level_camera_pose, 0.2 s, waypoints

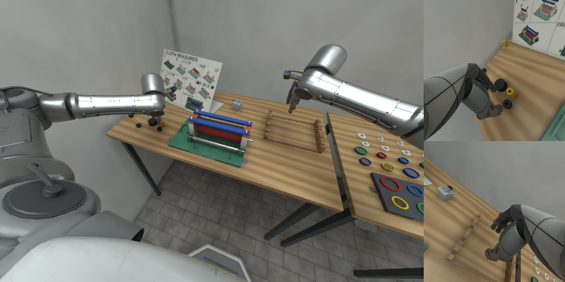R 340 360 542, 0 100 0, 35 0 94, 50, tips 13 18 134, 25 84 135, 6 84 135, -11 84 131. L -279 457 580, 0 100 0, 75 0 -66, 21, tips 14 -25 134, 16 -76 135, 7 -47 80, -11 -43 71. Base. Camera 542, 0 73 68, 100 0 0
R585590386500600500535500594050t500500500i500500500m500500500r500500500 L430614395500600500575500434021t500500500i500500500m500500500r500500500 B500500500

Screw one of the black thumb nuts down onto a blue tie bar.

Rt500499500 L430618395500600500576500435023t499502500i499498500m500500501r500500501
